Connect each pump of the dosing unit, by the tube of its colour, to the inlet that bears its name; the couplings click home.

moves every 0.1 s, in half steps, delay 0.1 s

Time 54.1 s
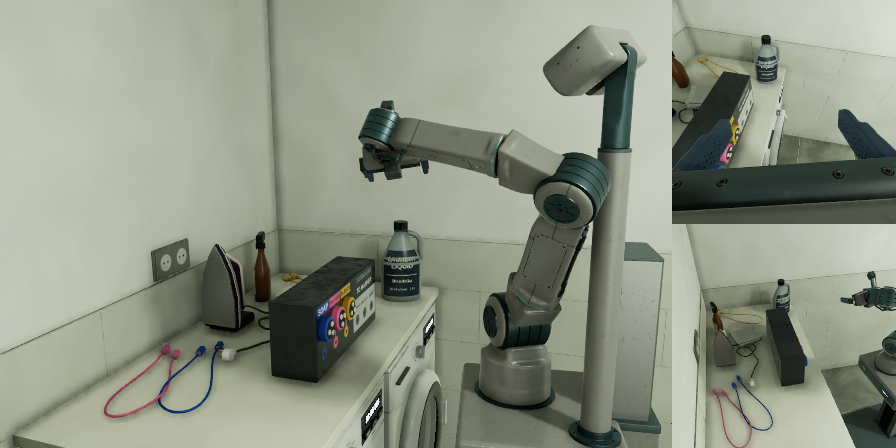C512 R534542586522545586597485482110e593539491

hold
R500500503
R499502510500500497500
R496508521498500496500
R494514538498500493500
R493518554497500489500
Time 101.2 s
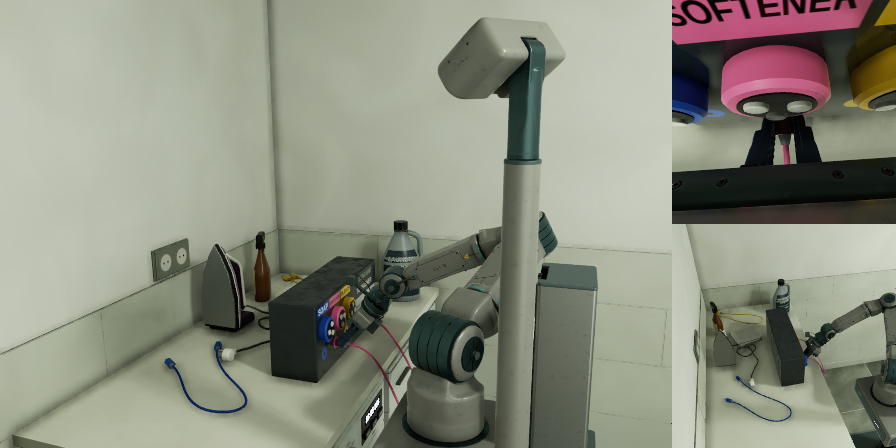C512 R500662631442579522536500593018e607579583

R502496497500500500518
R501498498
R498500499500500503500
hold
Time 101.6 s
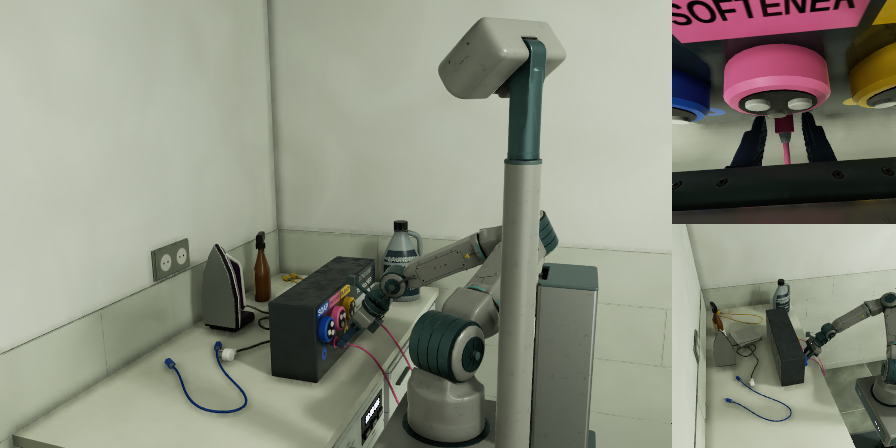C512 R501662630442579522536500593036e607579583

hold
R505492496
R513482492
R527462487502500501500e534496466
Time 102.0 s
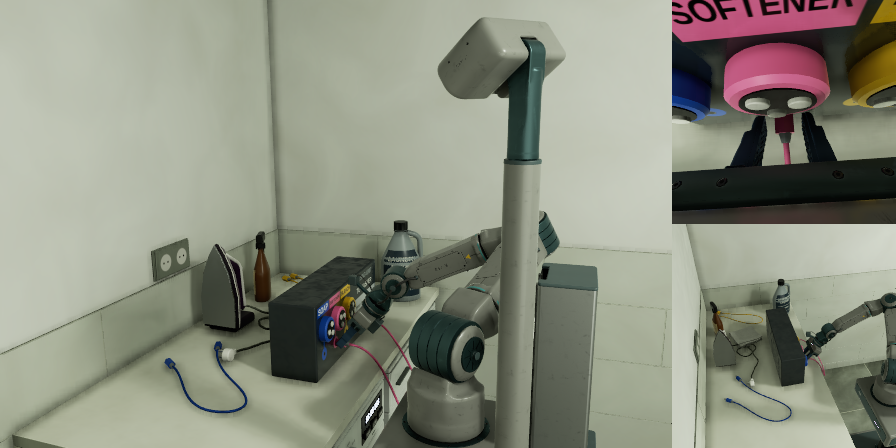C512 R500662630441578522536500593036e607579582

R534444483504500505500
R531420478505502513500
R522402476508506520500
R510388475511508525500
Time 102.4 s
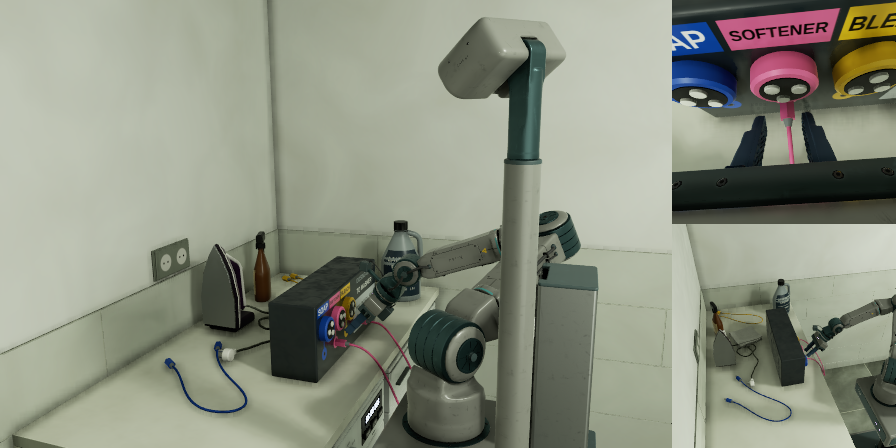C512 R507648626437574525537500593036e616578573

R501384474512508528500
R492390477510508527500
R479402485510510524500
R455428497504514515500
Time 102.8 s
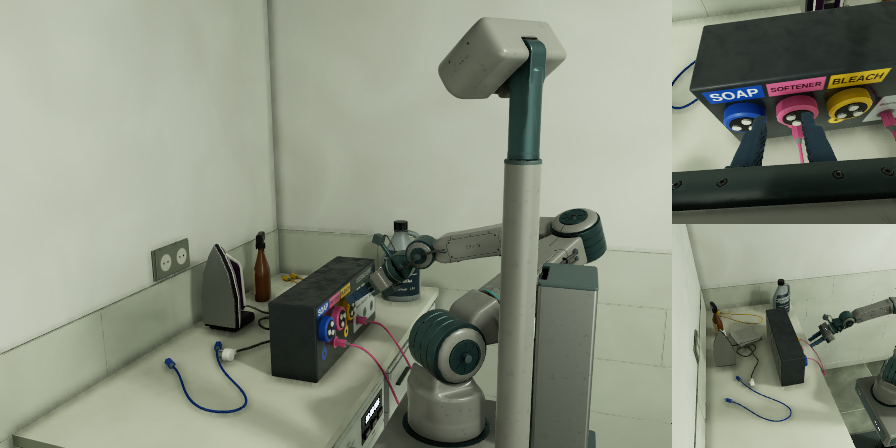C512 R507626622427559535543500590036e624574559

R430456509498516506500e402370499
R408482518493516495500e361362519
R399498524491516491500e357396538
R394502528490520490500e372440556
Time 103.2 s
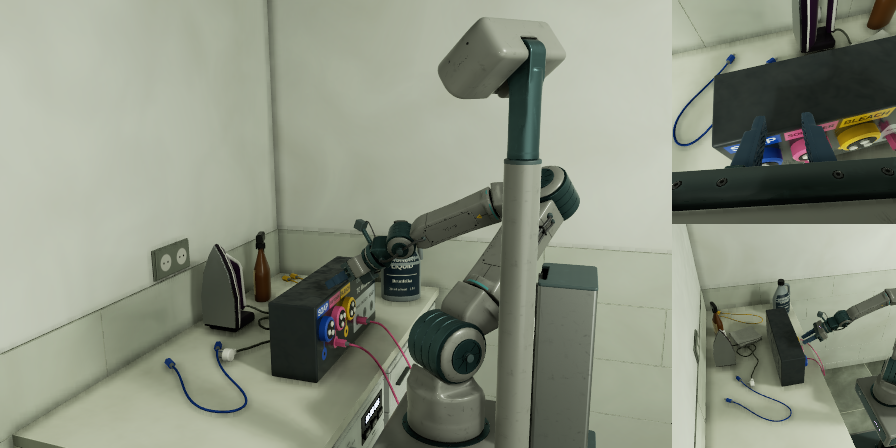C512 R495618624429557542552501586036e607552557

R392502531488522489500e377466562
R391500532488524489500e375476558
R389500531489522487500e376488556
R391500533489522487500e381506560
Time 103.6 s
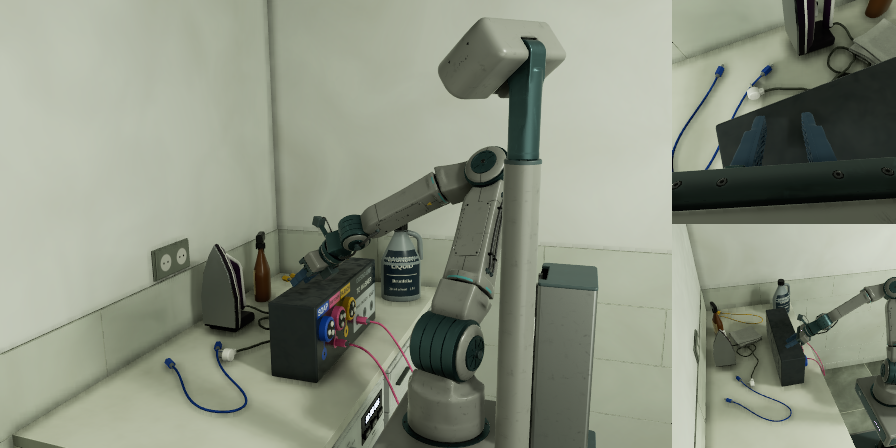C512 R470618631441566547565503576036e581543569

R391500532489524487500e383520561
R391502532489524487500e382530558
R390504530489522487500e378538553
R397514530491524489500e379544546
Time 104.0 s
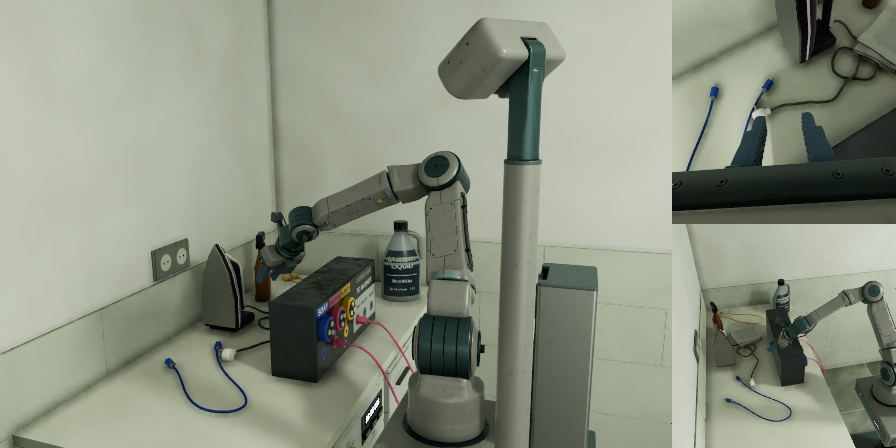C512 R451618636453573550575502567036e557546581

R405528530491526491500
R420552529495530494500
R436576528496536495500
R450596528500540497500
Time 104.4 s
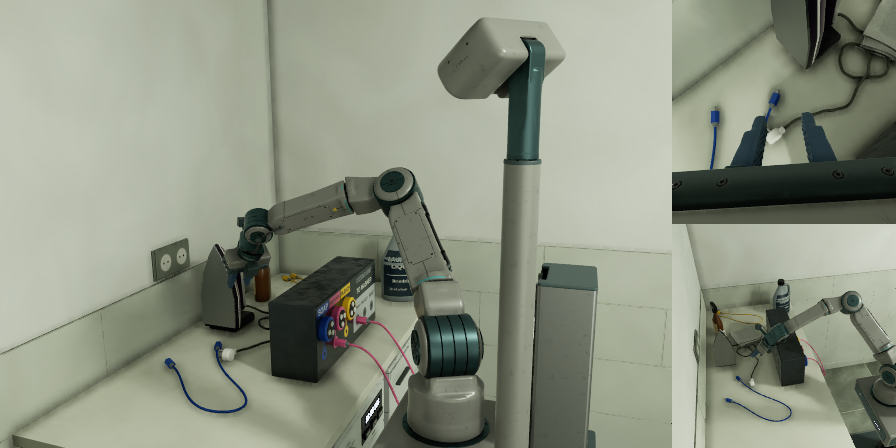C512 R430624643469578554587500550036e533555589

R456606527500540500500
R460612528500540500500e405582513
R461612526501540498500e403594509
R463608525501540498500e407598500
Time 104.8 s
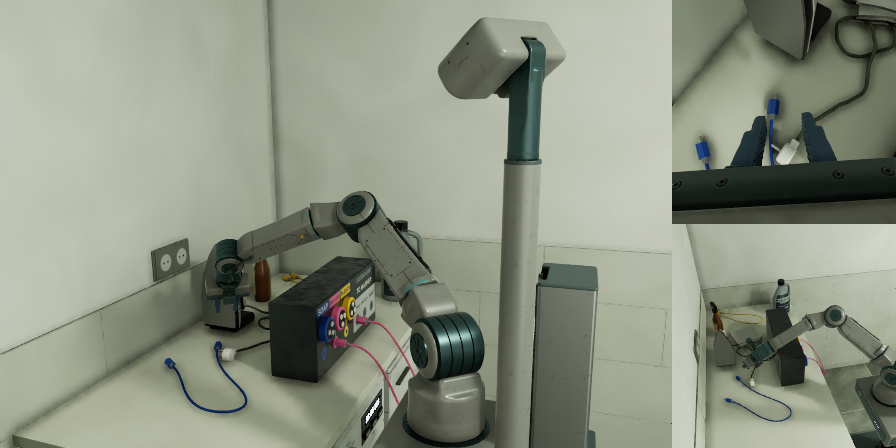C512 R421644648485578560597500524036e513568591

R467598523501536498500e413596492
R477576518501528498500e432580488
R485552511500518500500
R494526505500510500500
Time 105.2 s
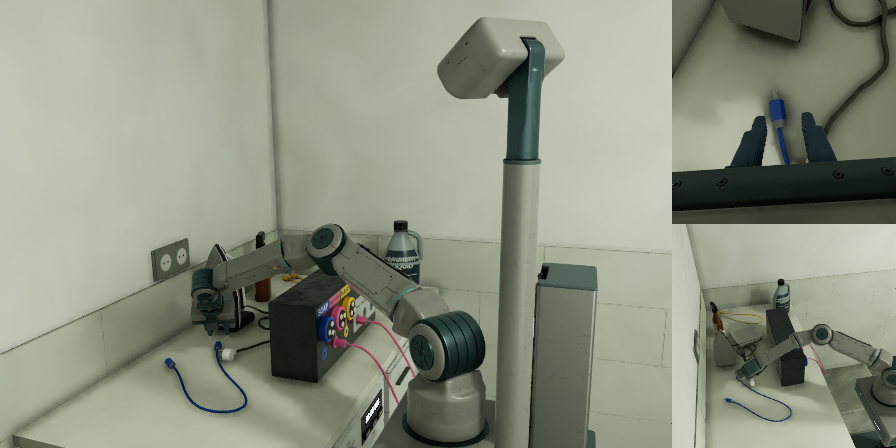C512 R414661652500578563600498502036e495587590

hold
hold
hold
hold
R496510509502498501497
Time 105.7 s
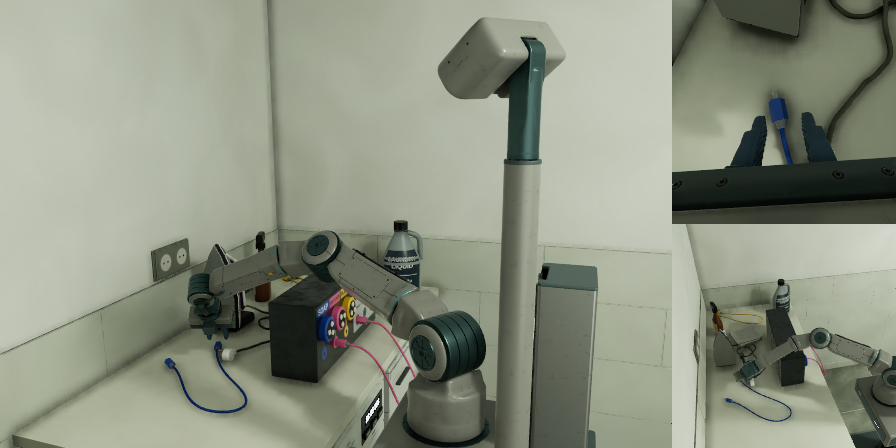C512 R414663653502578563600498499036e492590589

R493520517
R490536525500498500500
R489540529500496500500
R493542524
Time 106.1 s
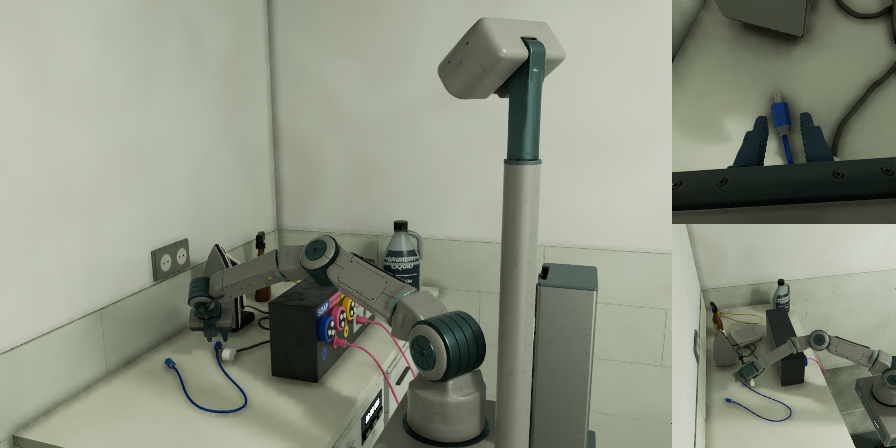C512 R412667656501577563600499500033e491594590

R498534516
R500524507
R500514503
hold
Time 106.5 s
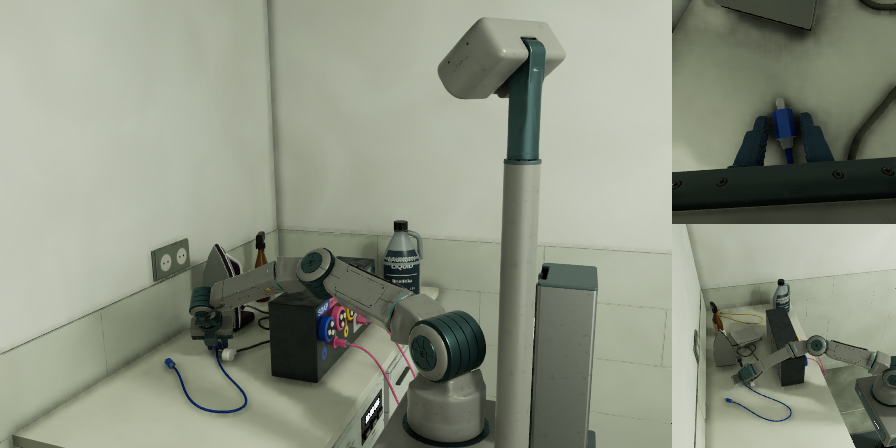C512 R412674659500577563600499502033e489601590

hold
R499508502500500500467
hold
hold
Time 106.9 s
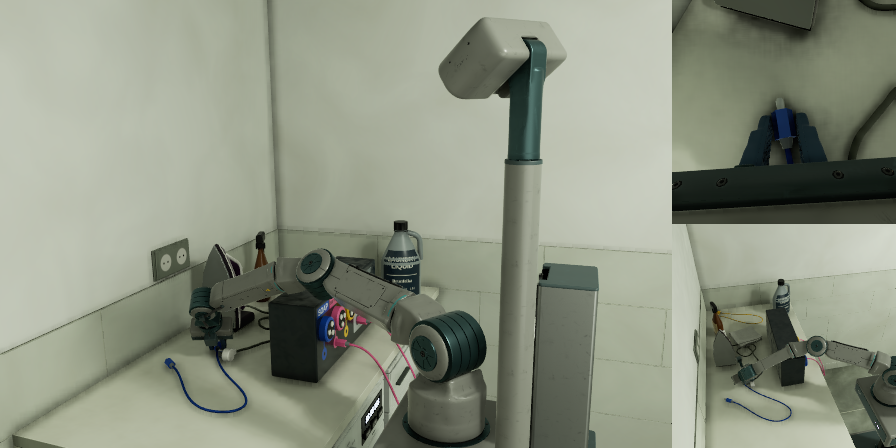C512 R412674659500577564600499502025e489601589

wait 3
R497498500
R495484497
R492456494
R493432485500498500500
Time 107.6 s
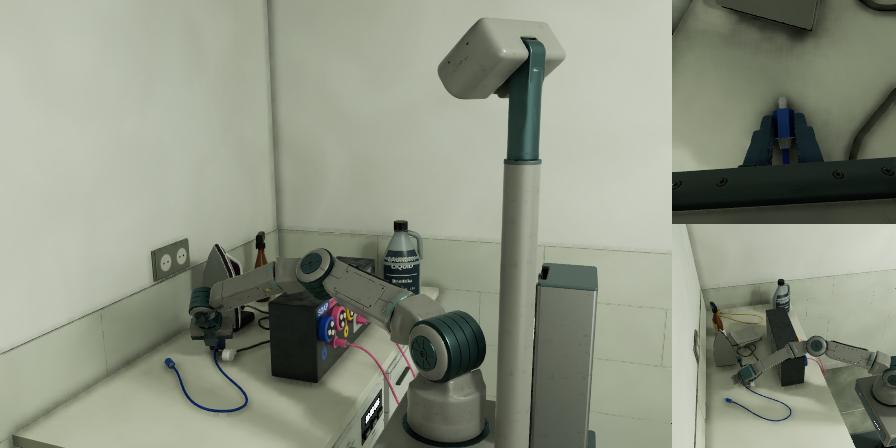C512 R411674659500577564600499502020e489601589

R499422470500492500500
R508422454500484500500
R520426434500476503500
R530432416499470502500
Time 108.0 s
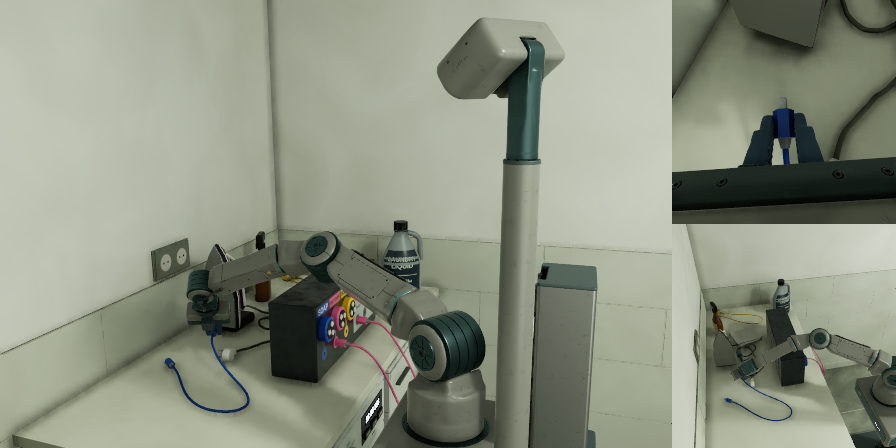C512 R410661655498577564600499505020e493588589

R537438406500466500500e584398499
R539440405500464500500
R538442402500464500500
R538440402500464500500
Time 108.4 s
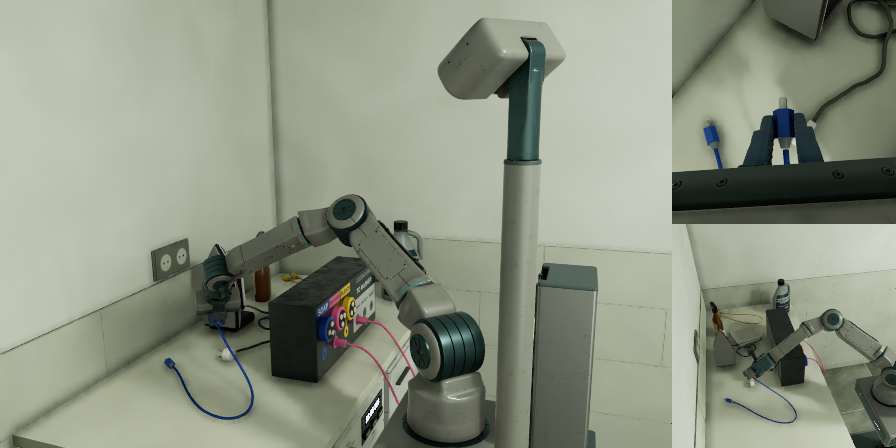C512 R417646637481576562596500529020e509567589

R540442403498464499500
R545448407498462499500
R554460411497462498500e583436466
R564472413497462498500e588444467
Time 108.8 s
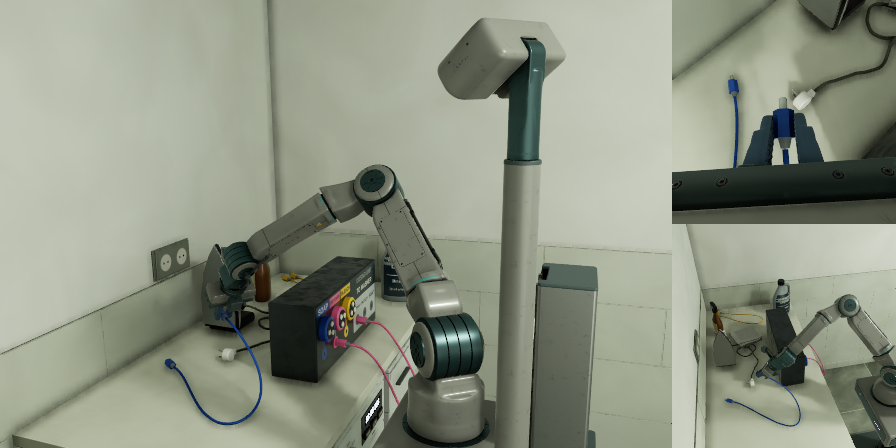C512 R425635618467577555585500552020e524551582

R575486416495462497500e590450466
R581496421493460495500
R586502424492460494500
R590506432495460494500
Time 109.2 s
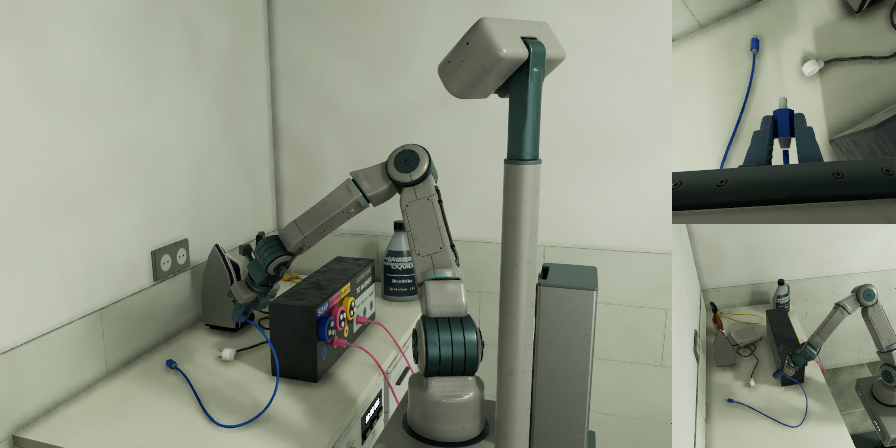C512 R440631600455579543569499573020e542540574

R594512447496460495500e600488473
R599518465496462495500e612510494
R604524486495464497500e627534515
R608526501497464498500e641558527
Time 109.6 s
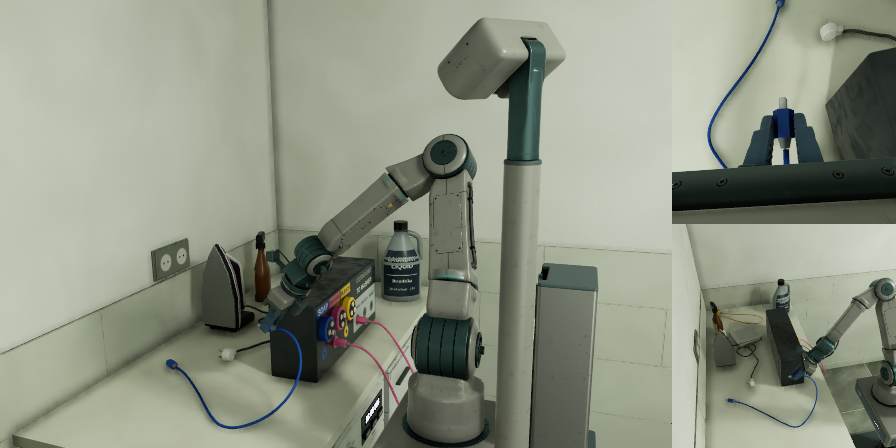C512 R456633590450582529549499587020e561536568

R610530507498464499500e653584533
R611532513501466498500e657604528
R606536517501472498500
R600540522500480500500
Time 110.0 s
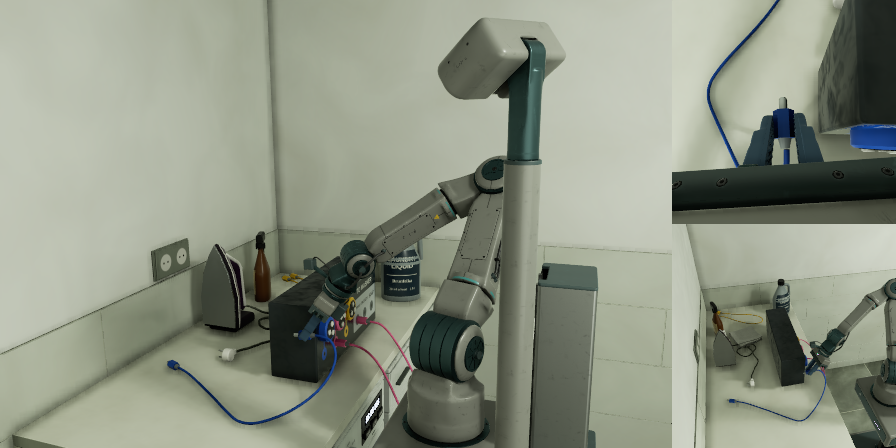C512 R481640589446583513524500597020e590551573

R586548534502494504500
R572554551503510507500
R555558561504522508500e532520483
R540560565503528510500e512514497
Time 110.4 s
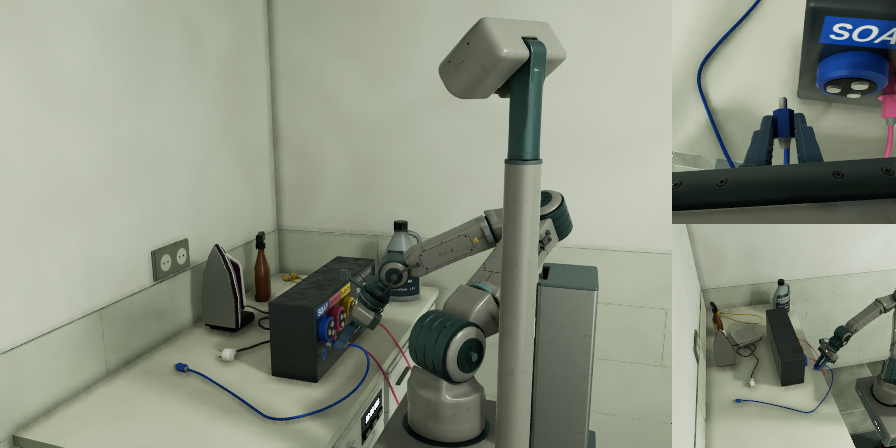C512 R497648594444582510517500599020e611567570

R519552556503526510500e502520514
R502540546503520507500
R489524529502510504500
R487514515502504501500
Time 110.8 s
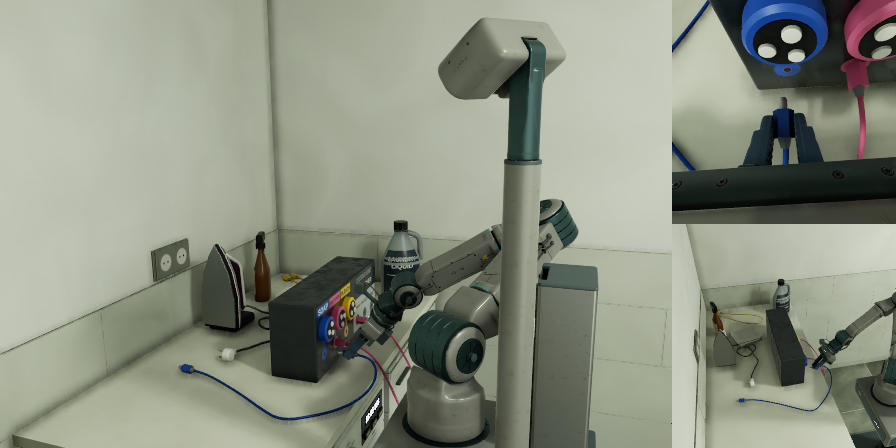C512 R504660607441578522535500594020e613572572

R489504505
hold
hold
hold
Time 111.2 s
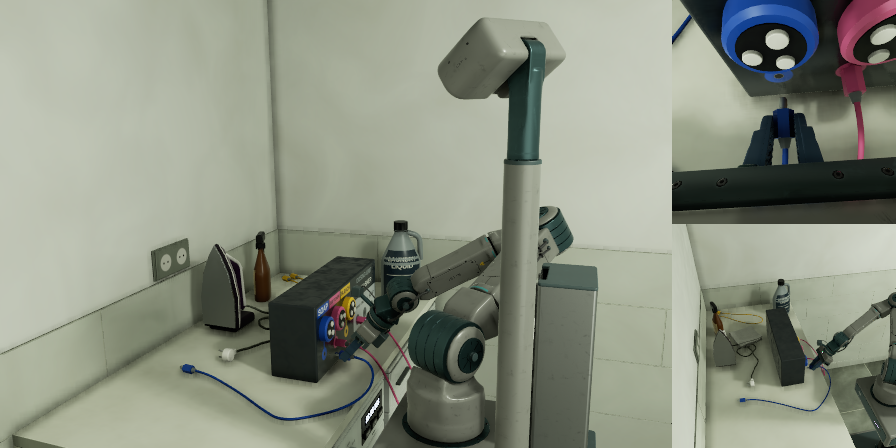C512 R502662609441577524537499593020e612576576

R494500501
R488502503
R478502507498498499500
R473502507
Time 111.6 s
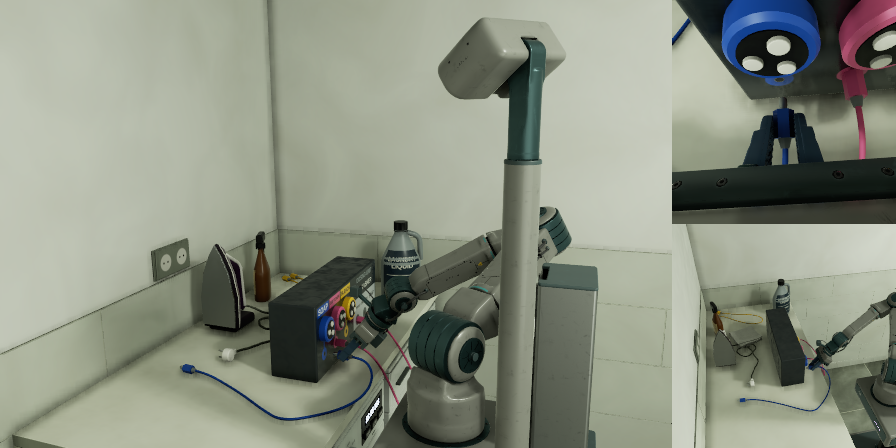C512 R501662610441577524536499593020e612576577

R471502509
R475502507
R481500506
R484498506
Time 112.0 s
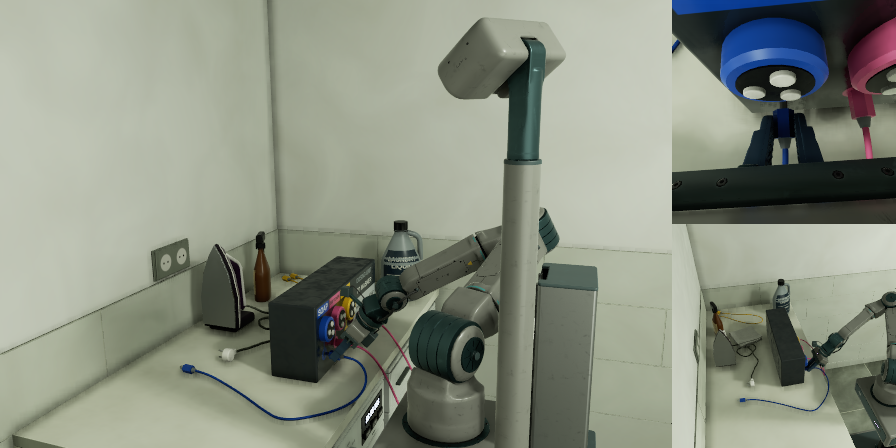C512 R495663611441578523536500593020e607577581

R487498505
R489498505500500500500
hold
hold
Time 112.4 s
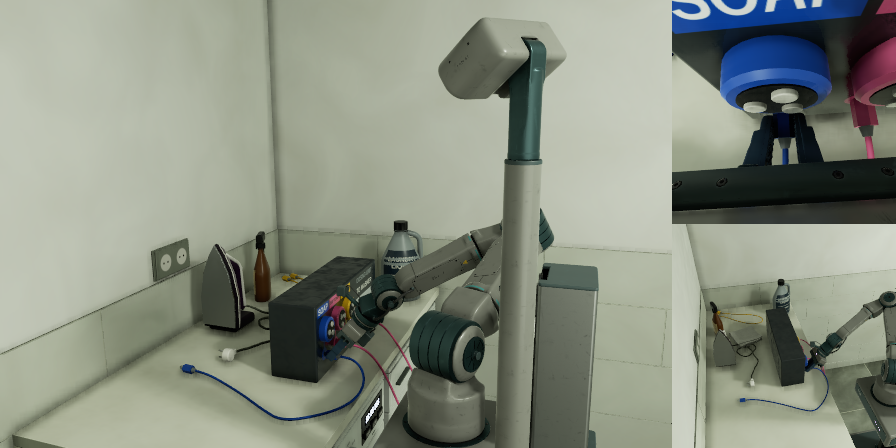C512 R493663612442578522536500593020e605577583

hold
R484502508502500504500e499522512
R475504511e495532521
R472506512502500504500e491532523
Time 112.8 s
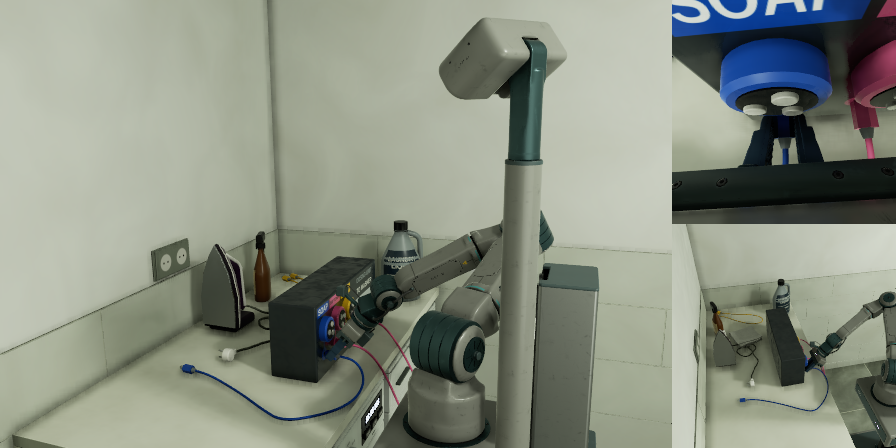C512 R493663612442578523536500593020e604577584

R472506512
R479506509
hold
R479506509
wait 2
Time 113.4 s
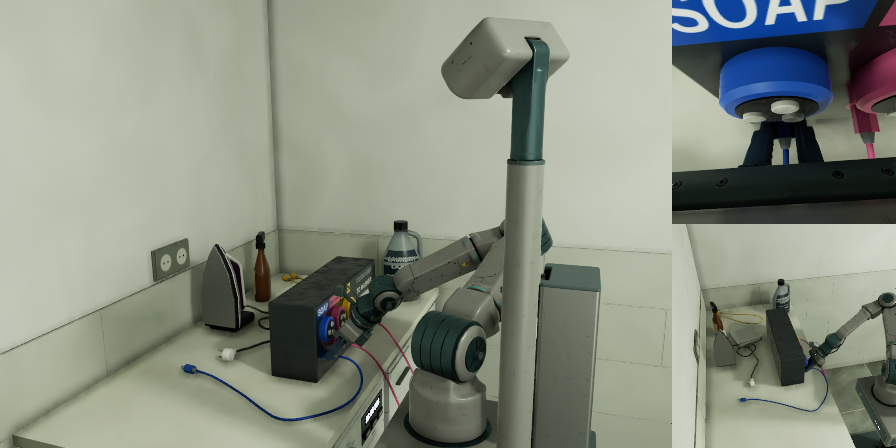C512 R492663613442578523536500593020e604579585

hold
R487502505
R497500500500498500500
R501498498
R504498498500500500500
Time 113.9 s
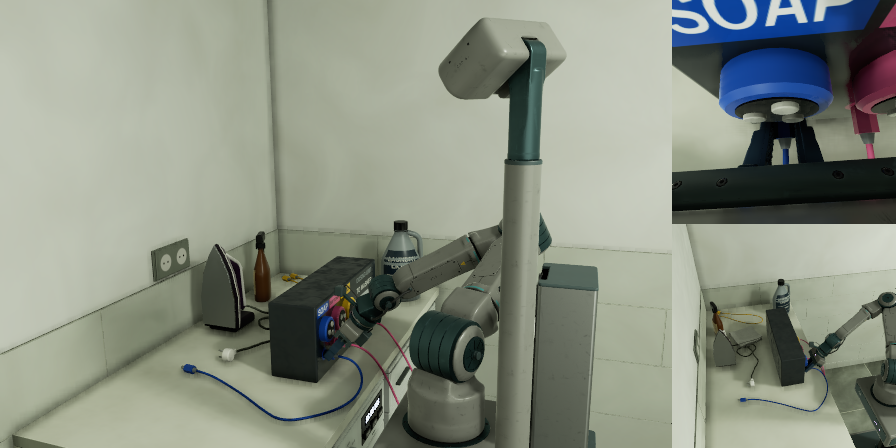C512 R492663613442578523536500593020e604578585

hold
R504498498
hold
hold
R503498500500500500516
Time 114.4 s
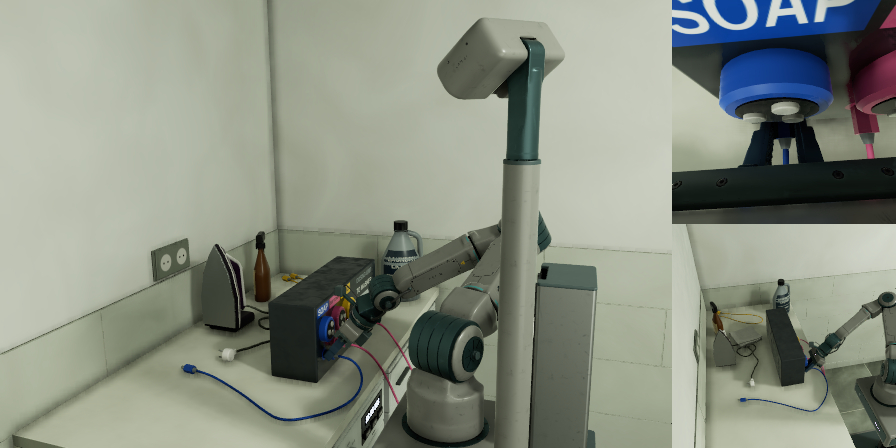C512 R492663613442578523536499593020e604578584

R502500501
hold
R498500499
R503494495
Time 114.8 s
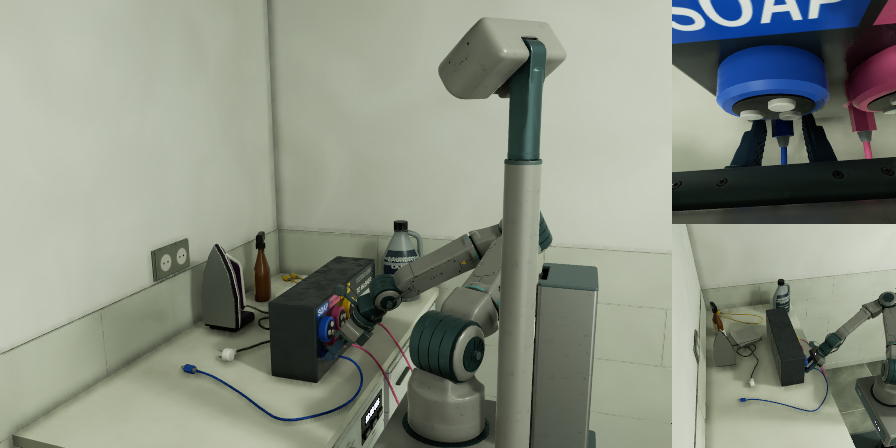C512 R492663613442578523536499593036e604577584

R514482490
R526464484e519460460
R531444478500502500497e522444442
R523424467500504500500e517432431
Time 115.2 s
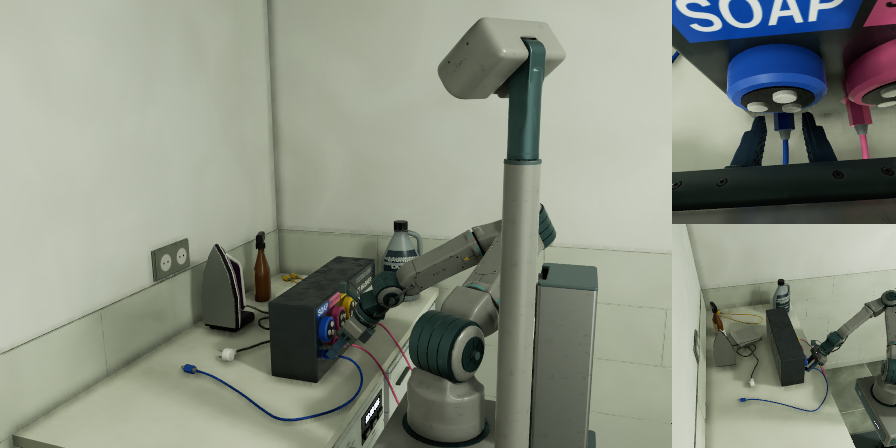C512 R494660612442578523536499593036e606573580

R509412460500506500500e508428427
R495402455500508500500e504432429
R487398454500510500500e502444435
R483396451499510502500e504454439
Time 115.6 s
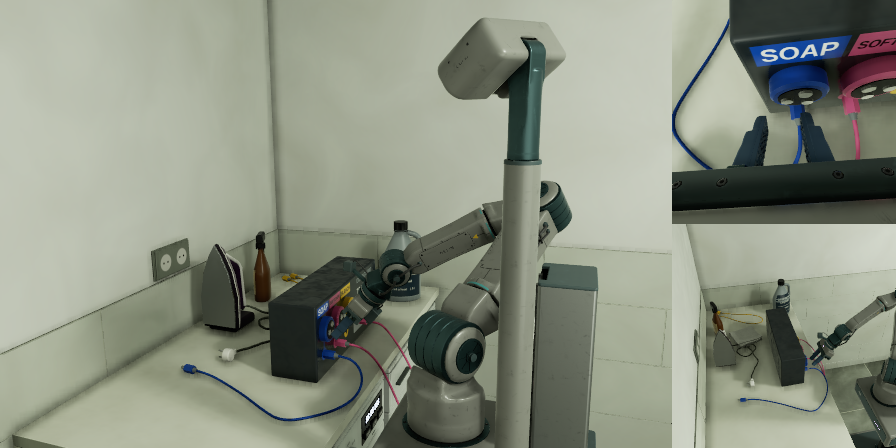C512 R498644605443578525539499592033e608559566

R478400452499508502500e502464450
R464416457500506503500e485466470
R444438465e460462491
R417468475e424450514
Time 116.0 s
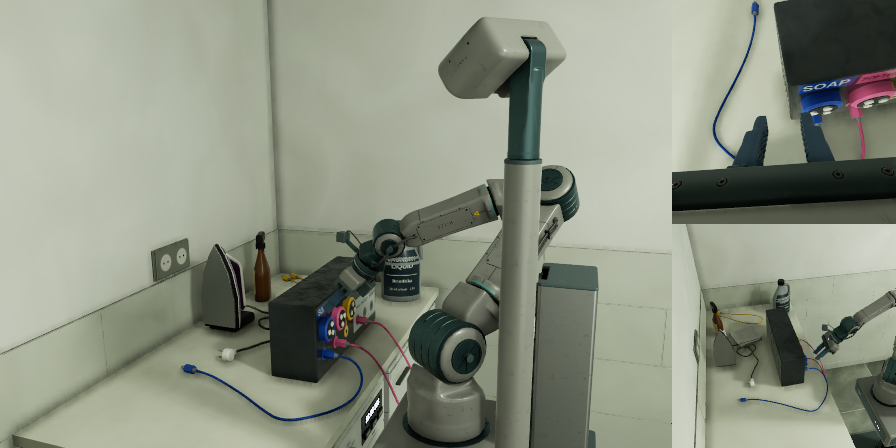C512 R493622594444577529546500589033e607551556

R397492483499496502500e394440525
R387506486499492502500e374440528
R383510488500490503500e366448522
R383512488502492501500e366458519
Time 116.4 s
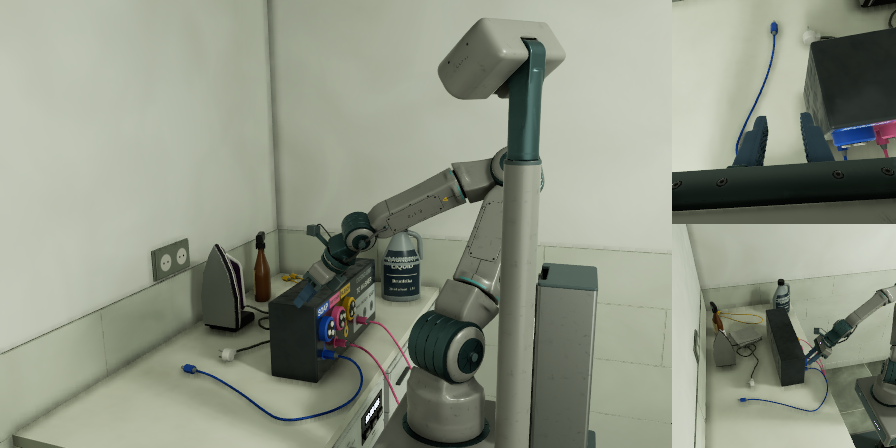C512 R474618590443577528544500590033e588540559

R382514489502492501500e368472519
R386520497e373484520
R395530509500498503500e379498524
R407546524500504503500e387514535
